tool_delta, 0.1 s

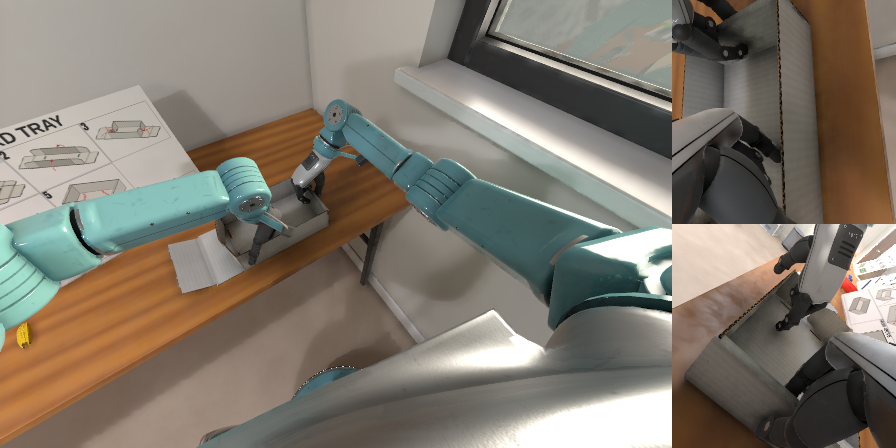R -72 495 430, -4 100 0, -85 -3 -52, 3, tips 17 31 126, 17 53 122, 7 46 59. L -173 492 283, -31 88 -36, -17 -42 -89, 56, tips 15 2 125, 14 -93 125, 6 -43 75. Base. Camera 528, 0 82 58, 100 0 0

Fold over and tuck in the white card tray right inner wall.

R502497521499504501497t500519494i500500500m500499503 L502499509496501502505t500502499i507490499m500500500 B500500500
